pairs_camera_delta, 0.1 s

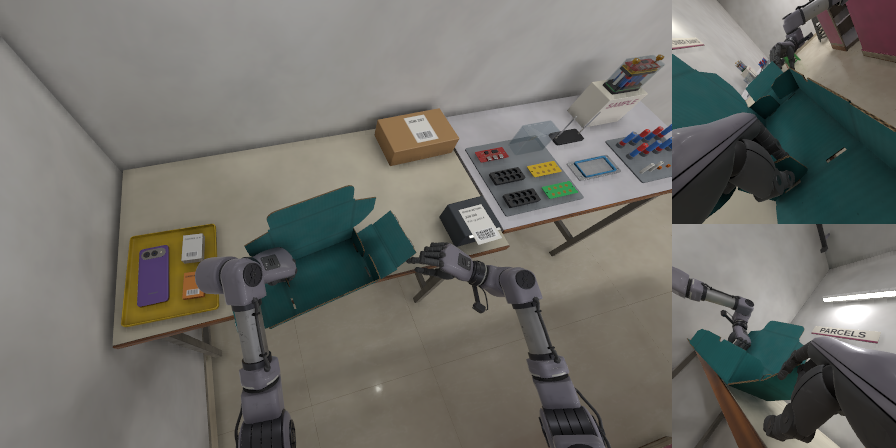R 214 107 825, -82 2 58, -48 -56 -67, 32, tips 15 13 125, 23 77 125, 5 44 74, -11 40 66, -27 38 60. L -132 140 805, -1 35 94, -90 41 -16, 0, tips 14 -39 123, 21 -51 126, 5 -45 62, -12 -43 55, -28 -40 50. Base. Camera 1634, 5 -48 -88

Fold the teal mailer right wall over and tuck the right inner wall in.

R: position x=-23 y=-10 z=-22 rotation rx=-0.9 ry=+0.9 rz=-2.2 grip=+2 thumb thumb_x=+0 thumb_y=+0 thumb_z=-1 index index_x=+1 index_y=+5 index_z=+0 middle middle_x=+0 middle_y=+0 middle_z=+0 ring ring_x=+0 ring_y=+0 ring_z=+0 little little_x=+0 little_y=+0 little_z=+0 | L: position x=+1 y=+9 z=+8 rotation rx=-0.9 ry=+0.3 rz=+0.0 grip=+1 thumb thumb_x=+3 thumb_y=-20 thumb_z=-8 index index_x=-2 index_y=+23 index_z=-12 middle middle_x=+0 middle_y=+0 middle_z=+1 ring ring_x=+0 ring_y=+0 ring_z=+0 little little_x=+0 little_y=+0 little_z=+0 | base forward=+0 left=+0 turn_left=+0.0
